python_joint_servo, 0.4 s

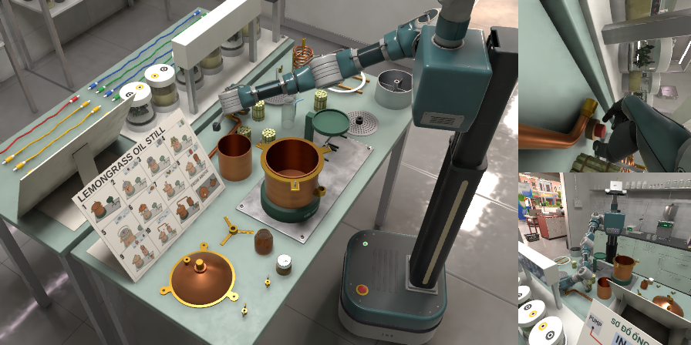R joints 57 2 -50 30 -11 -93 48, 653 -224 31, -44 -55 -71, 79 -62 0, 23, tips 15 20 124, 15 73 125, 6 44 74, -10 41 66, -21 39 60. Torso joints 717. Base. Camera 296 1224 1250, 14 -67 -73, -98 -19 -1
arm.servo_j([0.998, 0.029, -0.879, 0.522, -0.199, -1.629, 0.842])
arm.gripper.move(0.023)
arm.move_thumb(0.015, 0.020, 0.124)
arm.move_index(0.015, 0.073, 0.125)
arm.move_middle(0.006, 0.044, 0.074)
arm.move_ring(-0.010, 0.041, 0.066)
arm.move_little(-0.021, 0.039, 0.060)
torso.move(0.717)
base.move(0.000, 0.000, 0.000)

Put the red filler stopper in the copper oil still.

arm.gripper.move(0.013)
arm.move_thumb(0.015, 0.027, 0.124)
arm.move_index(0.015, 0.065, 0.125)
arm.move_middle(0.006, 0.044, 0.073)
arm.move_little(-0.020, 0.039, 0.060)
